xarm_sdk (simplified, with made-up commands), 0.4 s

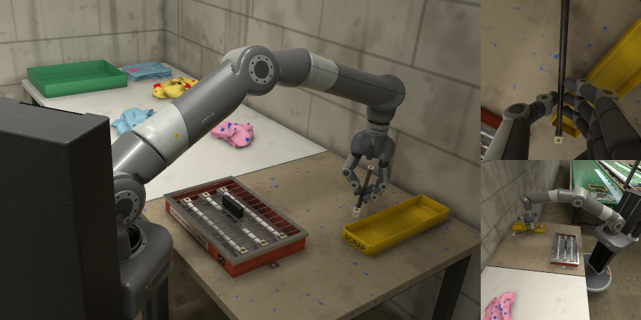R 635 -434 94, 0 3 -100, -4 -100 -3, 4, tips 0 -14 175, 30 13 178, 0 13 177, -30 13 177. Base. Camera -610 -473 751, 86 27 -44, 33 -94 5
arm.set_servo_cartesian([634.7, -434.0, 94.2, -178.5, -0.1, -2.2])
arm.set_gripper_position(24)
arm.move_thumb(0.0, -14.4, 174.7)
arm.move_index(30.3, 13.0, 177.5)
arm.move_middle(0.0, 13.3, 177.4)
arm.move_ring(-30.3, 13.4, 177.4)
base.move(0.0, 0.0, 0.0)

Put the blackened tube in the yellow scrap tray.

arm.set_servo_cartesian([617.6, -479.7, 97.8, -178.8, 0.0, -19.3])
arm.set_gripper_position(0)
arm.move_thumb(0.0, 5.0, 164.4)
arm.move_index(30.3, 1.2, 172.7)
arm.move_middle(0.0, 1.5, 172.5)
arm.move_ring(-30.3, 1.7, 172.5)
base.move(0.1, 0.0, 0.0)
